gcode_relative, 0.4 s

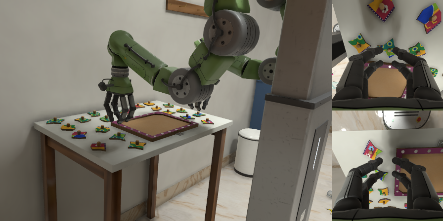R 342 -185 80, 0 0 -100, 0 100 0, 20, tips 18 -18 147, 18 18 147, -18 18 147, -18 -18 147. L 412 198 77, -1 -1 -100, 100 8 -1, 20, tips 18 18 147, 18 -18 146, -18 -18 146, -18 18 146. Base. Camera -311 802 363, 62 -74 -26, -75 -66 7

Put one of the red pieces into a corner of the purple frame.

T2 G91 G1 X-1.1 Y66.7 Z-15.9 A-0.1 B0.0 C41.8 S20.3
